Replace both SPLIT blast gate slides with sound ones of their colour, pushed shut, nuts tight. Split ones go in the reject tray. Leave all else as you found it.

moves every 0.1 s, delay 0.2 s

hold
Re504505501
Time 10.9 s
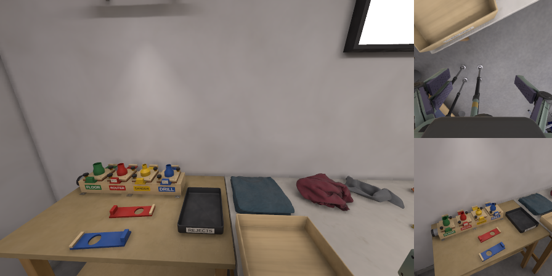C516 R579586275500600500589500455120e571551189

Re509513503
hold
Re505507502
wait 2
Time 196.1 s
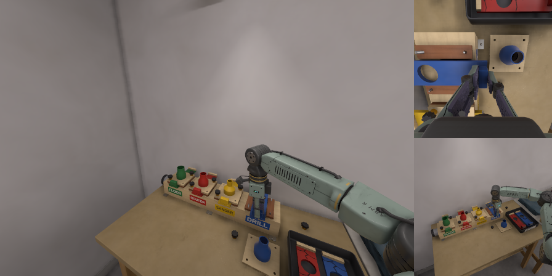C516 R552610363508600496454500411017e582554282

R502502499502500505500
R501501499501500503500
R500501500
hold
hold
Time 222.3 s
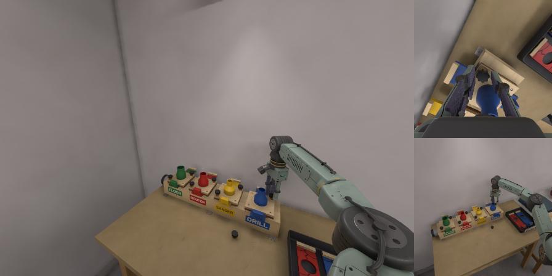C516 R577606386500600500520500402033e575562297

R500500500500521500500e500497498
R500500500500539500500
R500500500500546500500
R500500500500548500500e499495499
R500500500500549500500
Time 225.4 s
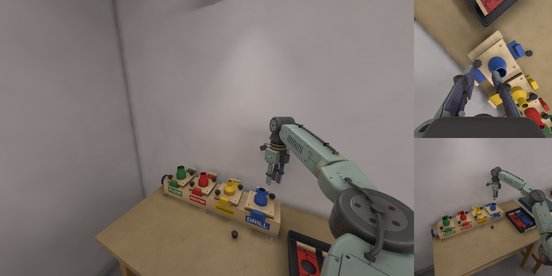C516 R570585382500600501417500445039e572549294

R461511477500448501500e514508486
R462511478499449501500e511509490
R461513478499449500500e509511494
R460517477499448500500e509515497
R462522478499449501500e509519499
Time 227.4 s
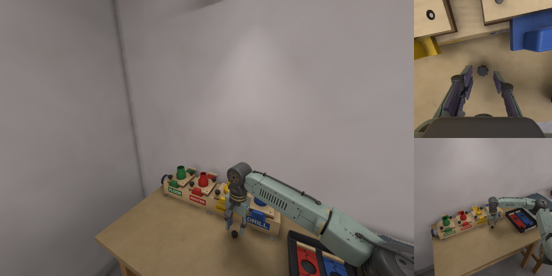C516 R529628358500600500579500439043e585576288

R500506500
hold
hold
R500500500500500500479
hold
hold
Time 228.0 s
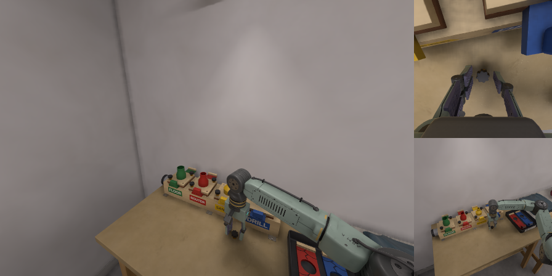C516 R529631359500600500579500439043e585578288

hold
hold
hold
hold
R500500500500500500496
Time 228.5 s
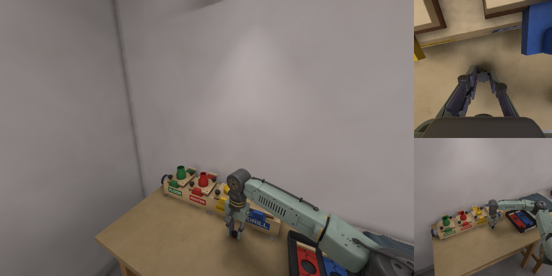C516 R529631359500600500579500439026e585578288

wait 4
R501490501500498500500e499491500
R502479502500494500500
R505467505500483500500
R507463507500472500500
R510465511500463500500e495487504
R512472512500457500500e494478502
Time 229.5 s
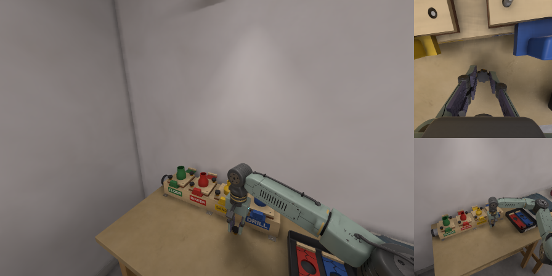C516 R531622360500600500588500452026e584573288

R513479513500455500500e495481501
R513482513500454500500e495490504
R512486513500455500500e495490503
R513487513501454499500e495487502
R513488512501455499500e496493503
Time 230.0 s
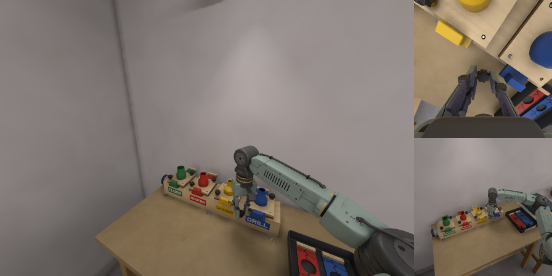C516 R537609366499600499596501527026e581566290

R513488512500454500500e496500506
R513489513500454500500e495497506
R512490513500454500500e494490504
R511493512501457499500e495493504
R510498510501463500500e497500504
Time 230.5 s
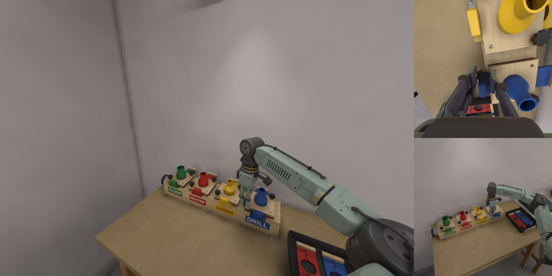C516 R543604372499600499554501584026e579564292

R507505507500475500500
R504508504500487500500
R501506501
hold
hold
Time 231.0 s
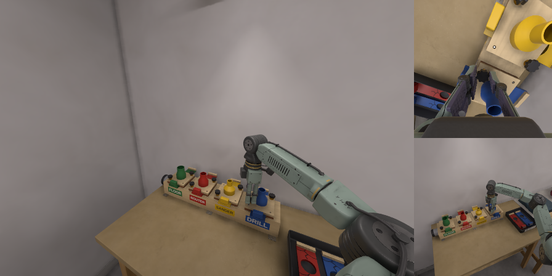C516 R547603376500600500503501600026e578563294

R500500500500499500500
hold
hold
hold
hold
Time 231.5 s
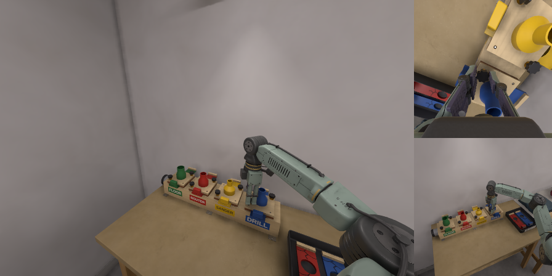C516 R547604376500600500501500600026e578564294

R499501500
R499503500
R500504500
R500505500
R500505500
hold
R500500500
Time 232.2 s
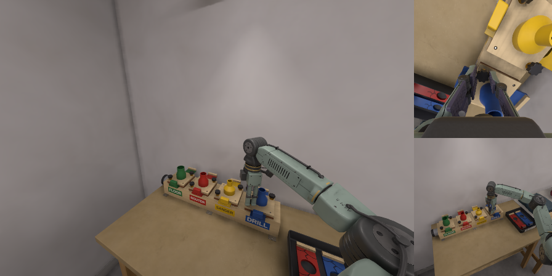C516 R547606376500600500501500600026e578565294

hold
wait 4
R500500500500524500500
R500501500500547500500e500494497
R501501500500558500500
R501501500500558500500e499490497
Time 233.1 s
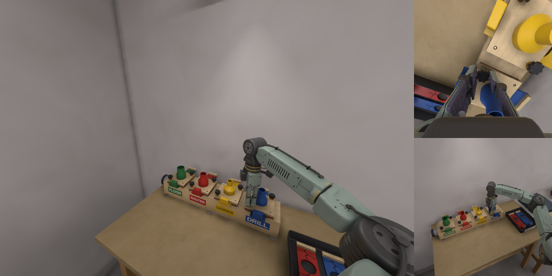C516 R547606376500600500512500599026e578565294

R500501500500558500500
R500500500500554500500e498490498
R500499500500537500500
R500497500500516500500
R500497500500504500500
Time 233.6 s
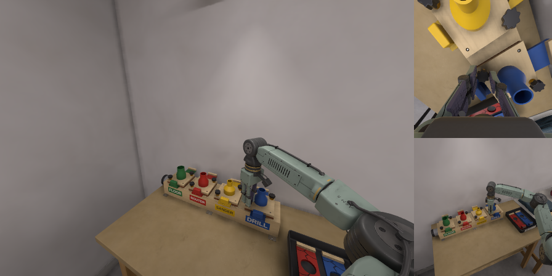C516 R547606376500600500591500543026e578560293

hold
hold
R500499500
hold
hold
hold
R500500500
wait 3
R500500500500500500510
R500500500500500500504
R501500498
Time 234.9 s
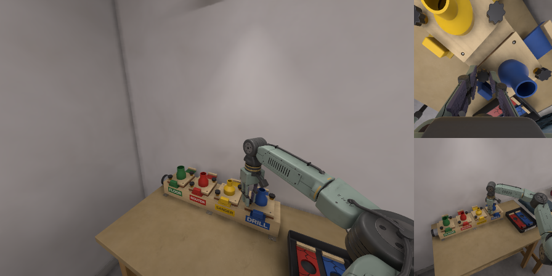C516 R547606376500600500596500529026e578560292

R506499489500499500500
R509499487
R502499505500499500500
R495499524
R490499522
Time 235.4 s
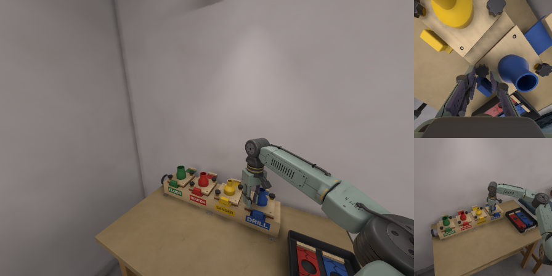C516 R548606373500600500595500530030e580560290

R491500505
R499500482e510495484
R507500470
R511500476
R510499497
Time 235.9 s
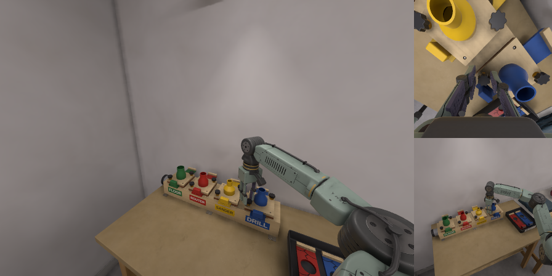C516 R547606375500600500595500530030e579559290

R502500520
R493501531
R489500523
R491500504e495496504
R499500481e510495484
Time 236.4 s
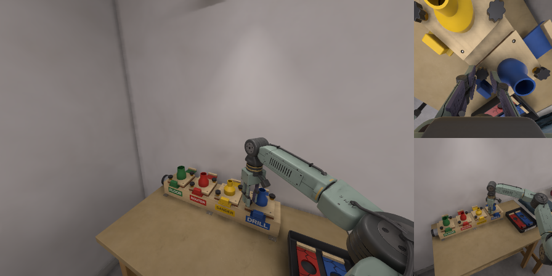C516 R547606377499600499595501531030e577561294

R507500469e518497473
R511500478e514500479
R509499497
R501500520
R493500531
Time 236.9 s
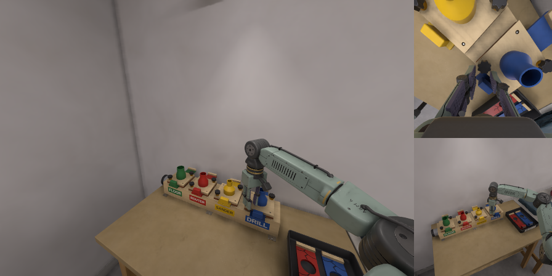C516 R548606371500600501595500530030e581559288

R490500523
R491500504
R499500481e510496484
R507500470e518496472
R511499477
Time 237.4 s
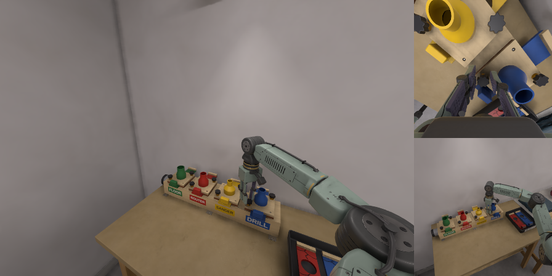C516 R545605379500600500595500530030e576560295

R509499497
R502500520
R493501531
R490501523
R491501504
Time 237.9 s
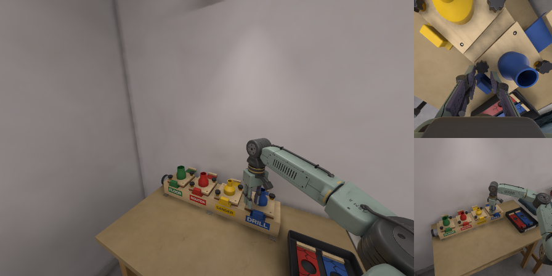C516 R548605374499600500595501531031e580560290

R499500481e510495484
R507499470e517495473
R511499477e514498478
R509499496e504501495
R502500520e490501516
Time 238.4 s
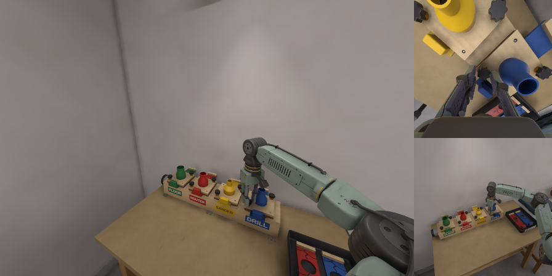C516 R547605373500600500595500530030e579559290

R493501531e482501526
R490501523
R491501504
R499500481
R507499470
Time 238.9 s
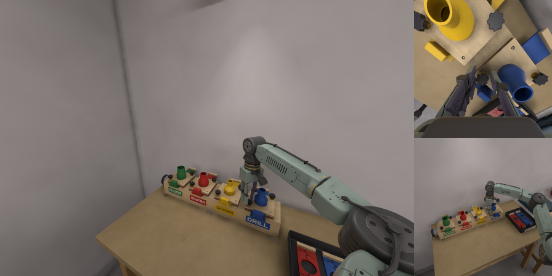C516 R546606379499600500595501531030e576560295

R511499477
R509499497
R502501520
R494501530e482499525
R495501517
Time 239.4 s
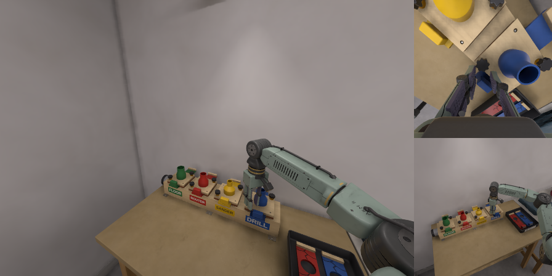C516 R549605372500600501595500531030e581560288

R499501498
R501500491
hold
hold
hold
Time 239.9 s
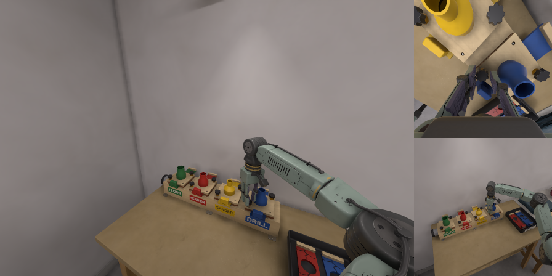C516 R547605376500600500595500530030e578560293

R496500506
R494500508
R498501492
R505500474
R510500476e514498478
